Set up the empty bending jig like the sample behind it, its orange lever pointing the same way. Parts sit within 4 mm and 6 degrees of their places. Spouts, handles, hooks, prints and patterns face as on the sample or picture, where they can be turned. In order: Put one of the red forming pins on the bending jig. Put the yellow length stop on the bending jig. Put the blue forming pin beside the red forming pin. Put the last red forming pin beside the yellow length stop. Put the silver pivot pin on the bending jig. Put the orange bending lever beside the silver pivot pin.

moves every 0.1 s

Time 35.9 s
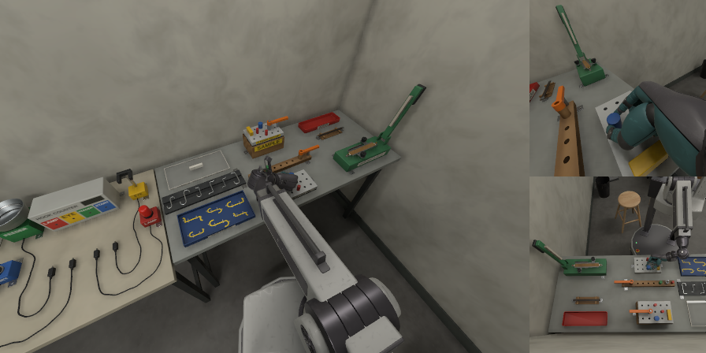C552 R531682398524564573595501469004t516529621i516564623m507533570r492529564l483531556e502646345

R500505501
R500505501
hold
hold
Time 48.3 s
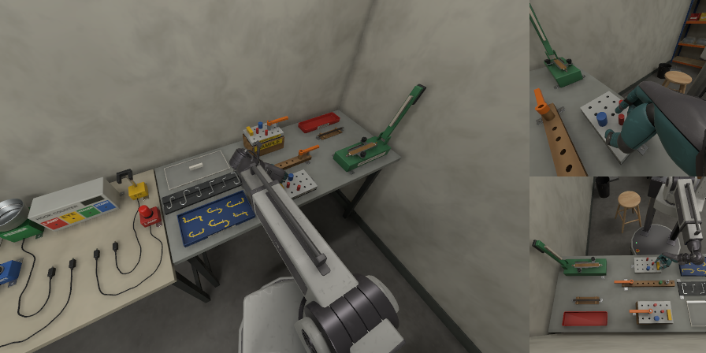C552 R517671393534576555585500447018t515522621i515573623m506536587r491532578l482532570e487632356

R474501517508483496500
R475501517508483497500
R475502517508483497500
R475502517508483498500
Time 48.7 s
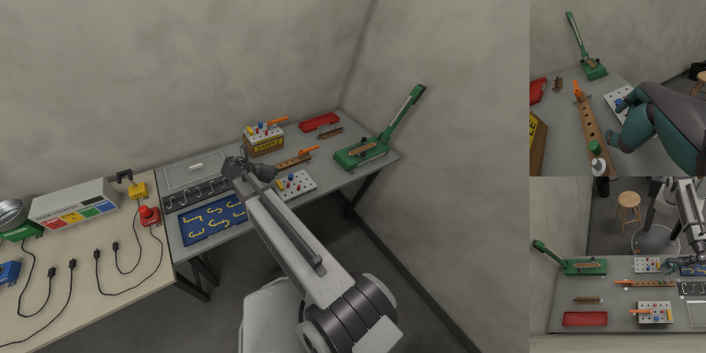C552 R505671400523568570595500469018t515522621i515573623m506536587r491532578l482532570e481636351

R475504517509482499500
R478509516508484499500
R483516513506487500500
R489521509504491500500
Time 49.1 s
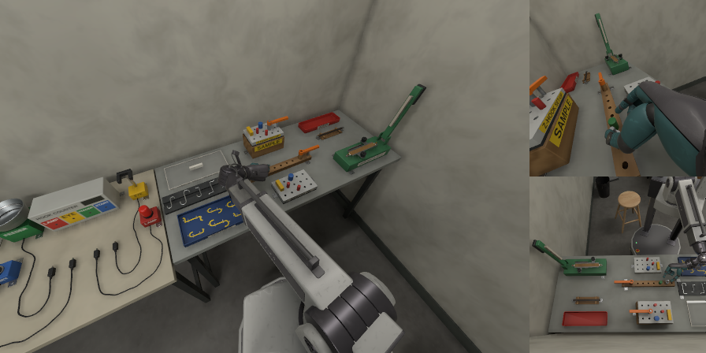C552 R495674407508559580600500491018t515522621i515573623m506536587r491532578l482532570e478643347

R495521504
R499519501
R500517501
R501512501
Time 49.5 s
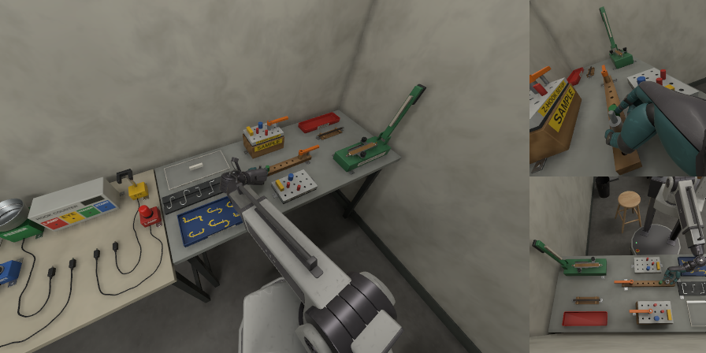C552 R493682408505558582600500494018t515522621i515573623m506536587r491532578l482532570e478650347

hold
R501501500
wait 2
Rt500502501i500497500
Rt500506501i500494500
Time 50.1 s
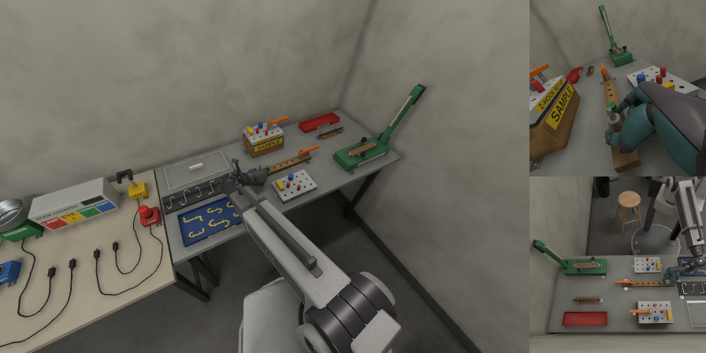C552 R493684408504558581600500494017t515522622i515572623m506536587r491532578l482532570e478651347

Rt500509500i500491499
Rt500511500
Rt500505500
Rt500502499i500501500
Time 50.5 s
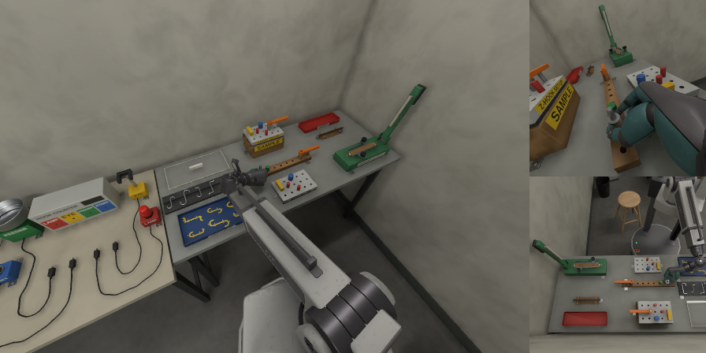C552 R493684408504558581600500494006t515530623i515566622m506536587r491532578l482532570e478651347

Rt500508497i501492499m500499497r500499497l501499498
Rt501515494i502484497m500498496r500499496l501499496
R501497501t502516494i503482496m500498496r500499496l502499496
R501491501t502519493i503480494m500498496r500499496l502500496
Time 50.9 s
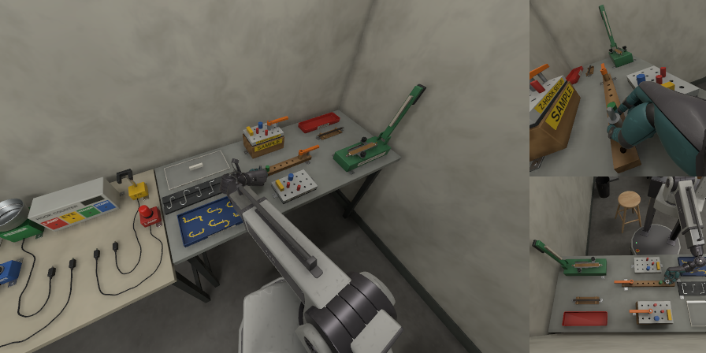C552 R493683408504558581600500494003t515531622i515564622m506535583r491531575l483531567e478651347

R501485501500499500500i503481495m500498496r500499496l501500496
R501480502t503520493m501499496r500499496l501499496
R504478509501495500500m501499496r500499496l501499496
R507479521501490500500m500499496r500499496l501500496
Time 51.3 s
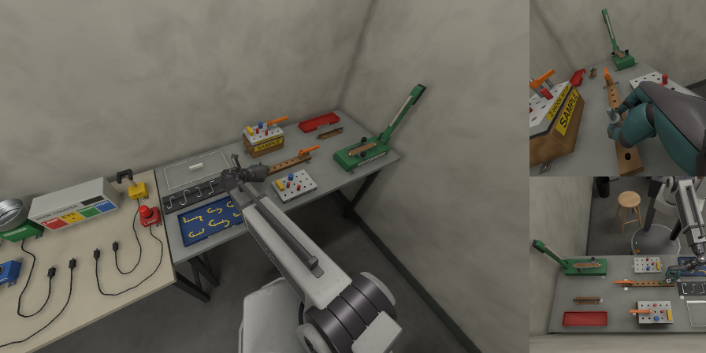C552 R494676409502558582600500497002t515531622i515564623m507533578r492529571l484530561e479645347

R510482528500485500500m500499496r500499496l500500497
R513487531500482500500m500499496r500499496l500500498
R516490530500481500500m500499496r500500496l500500498
R517494527500481500500
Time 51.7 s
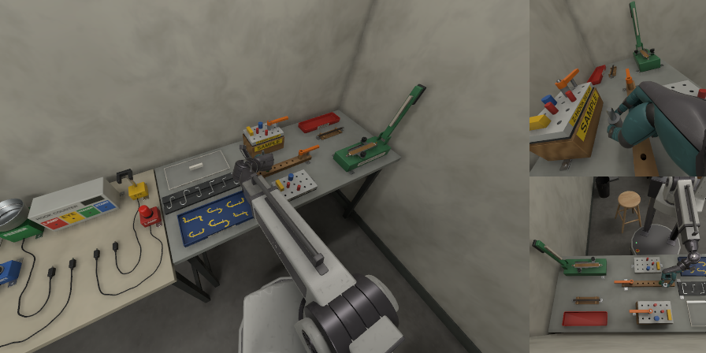C552 R498670421483558580598500521002t515531622i515564623m507532573r492528567l484531557e492640352

R519495522501481500500m500500497r500500497
R521496519501480501500
R522497515500480501500
R523498512500481500500
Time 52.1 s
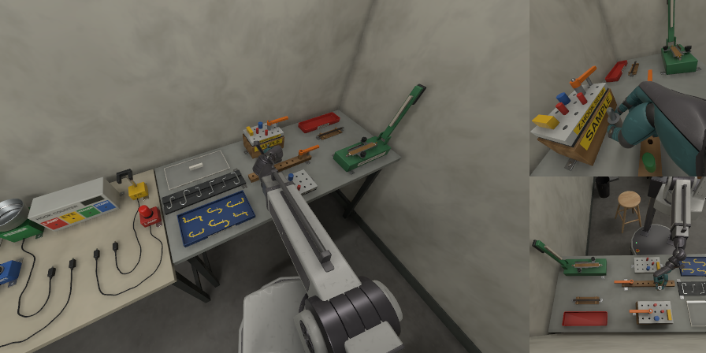C552 R505668429461557572588501547002t515531622i515564623m507532571r492528565l483531556e509638355

R524499508500481500500
R525500504500480500500
R525500501500481500500
R525499498500483500500
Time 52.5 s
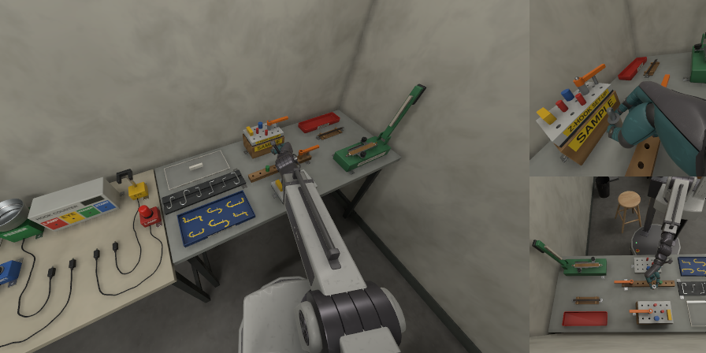C552 R514668431443558559572500569002t515531622i516564623m507532571r492528565l483531556e527638356

R525499495500484500500
R525500491500483500500
R525500488501482500500
R526500484501480501500
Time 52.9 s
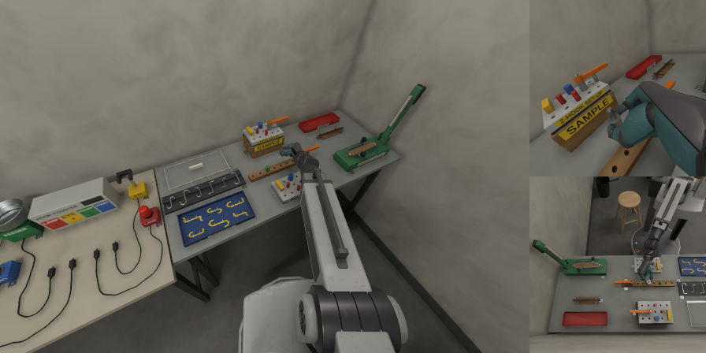C552 R524668427432558544555500584002t515531622i516564623m507532571r492528565l483531556e545638355

R525501480501480501500
R525501475500480500500
R524502472500481500500
R524504467500480500500
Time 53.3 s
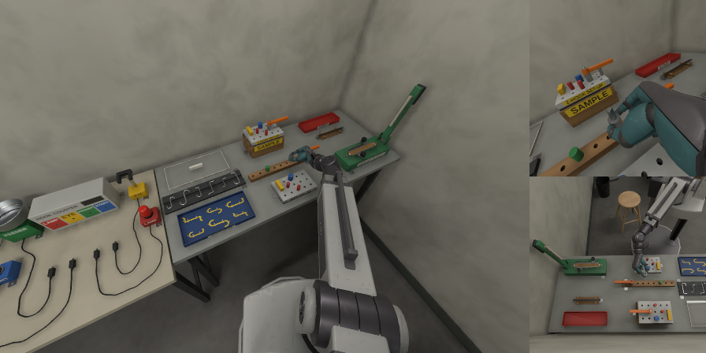C552 R534669416422557525530499595002t515531622i516564623m507532571r492528565l483531556e562639352

R523506464500480500500
R522509460499480500500
R519512461499482500500
R513515471499487500500
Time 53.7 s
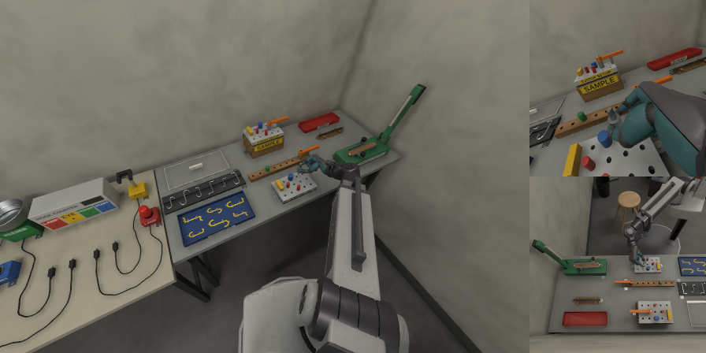C552 R543672400418557504504499600002t515531622i516564623m507532571r492528565l483531556e576642347

R506515484499493500500
R502509494499497500500
hold
R500501501
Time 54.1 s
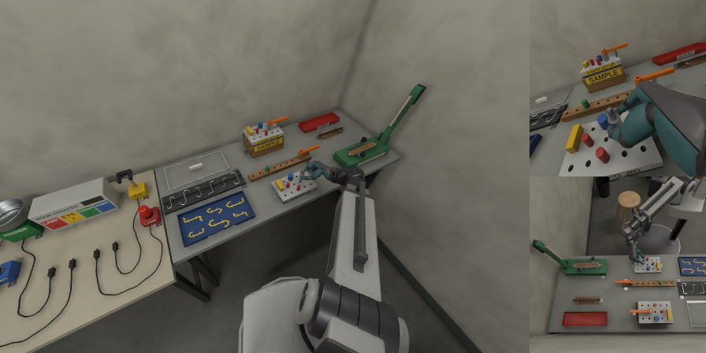C552 R545676395418557499498499600002t515531622i516564623m507532571r492528565l483531556e579645345

hold
hold
hold
R499500500
hold
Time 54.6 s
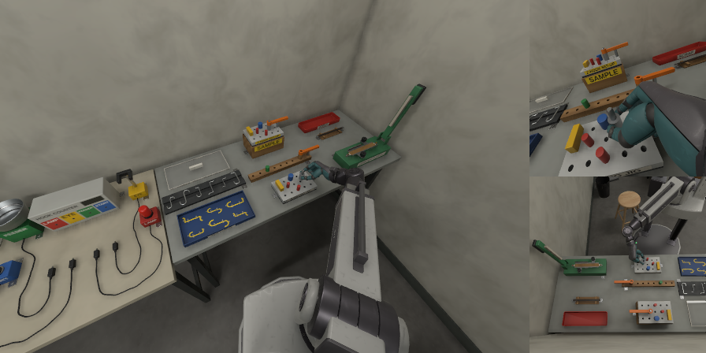C552 R544676395418557498498499600002t515531622i516564623m507532571r492528565l483531556e579645346

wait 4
R501501501t504520493m500501499r500501498
R501503501
R500505501
R500504500
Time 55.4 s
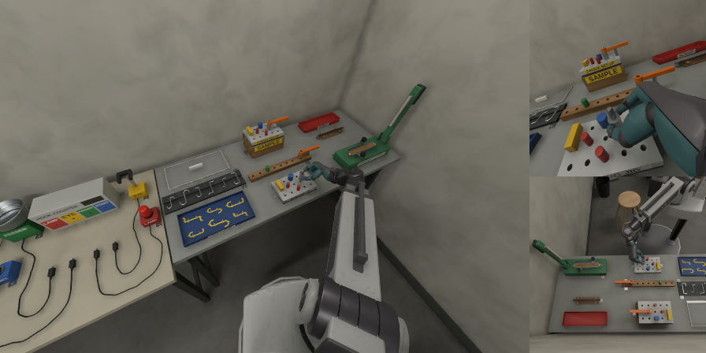C552 R544677395418557498498499600002t515531622i516564623m507533570r492529564l483531556e579646346

R500503500
R501503501
R501503501
R500504501
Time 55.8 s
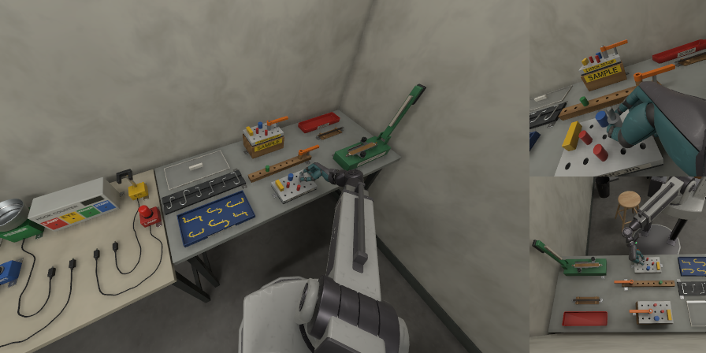C552 R544679395418557498497499600002t516531622i516564623m507533570r492529564l483531556e579647346

R500505501
R500506501
R501506500
R500506500
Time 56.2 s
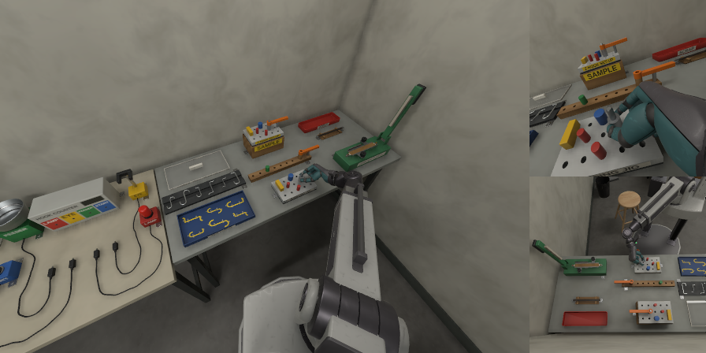C552 R544681395418557498498499600002t516531622i515564623m507533570r492529564l483531556e579649346

R500505501
R500503501
hold
hold
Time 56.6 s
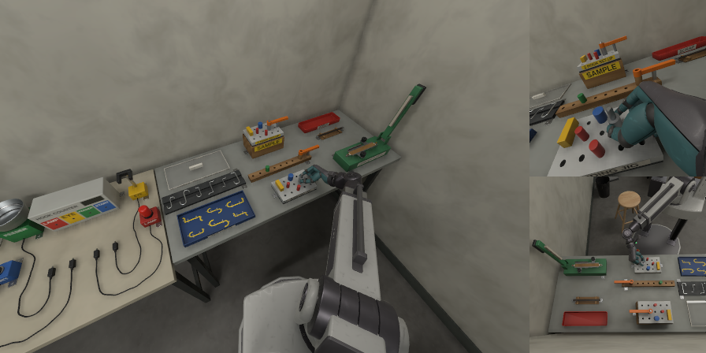C552 R544682395418557498498499600002t516531622i516564623m507533570r492529564l483531556e579650346

Rt503519493i503482495
Rt501509497i501491498r500500499
Rt500499500i499500500r500501500
Rr499500500
Ri500501500r500500499
Rt501500500r500500499
Rt500499500i500501500
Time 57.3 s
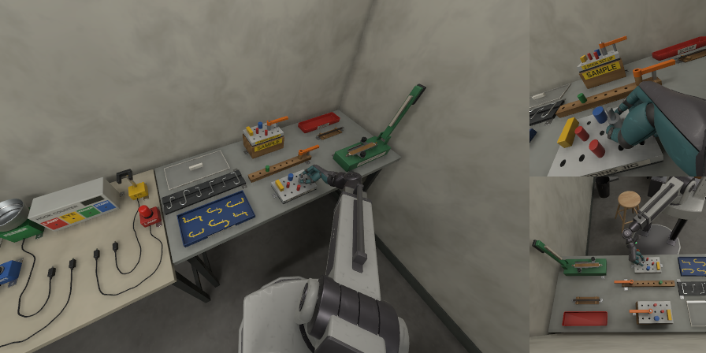C552 R544682395418557498498499600005t516529622i515566623m507533570r492529565l483531556e579650346

Rt500494499i500505500m500500502r500500501l500500502
Rt500493499i500507500m500500506r500500503l500499505
Rt500495500i500504500m500500509r500499506l499501507
Rt500499500m499502508r499501508l500500507
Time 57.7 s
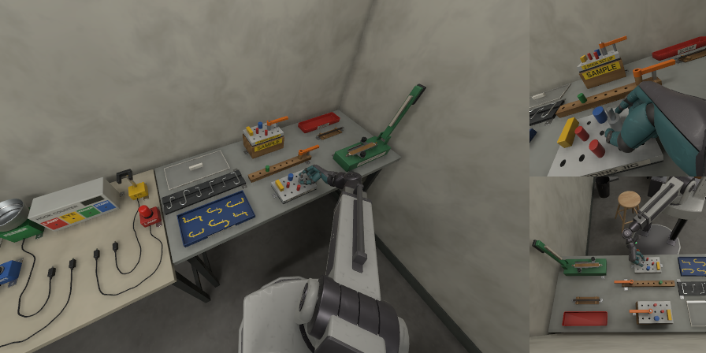C552 R544682395418557498498499600014t515523622i515572623m507532576r492529569l483530560e579650346

Rm499501505l500502508
Rm500501503r499502505l500501505
R500496501m500501503l500502504
R500489501m500501503r500501502l500501502
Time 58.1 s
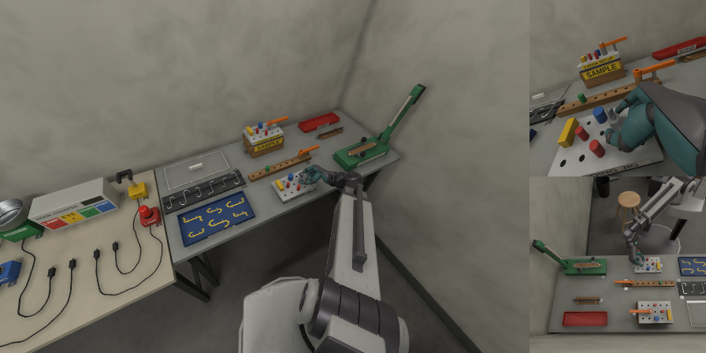C552 R544682395418557498498499600015t516523622i515572623m507534581r491531576l482532568e579649346

R501482502500499500500m500501503l500501502
R501477504500499499500m500501503
R503475512500497497500m500501503l500500502
R506476521500494495500m500501503
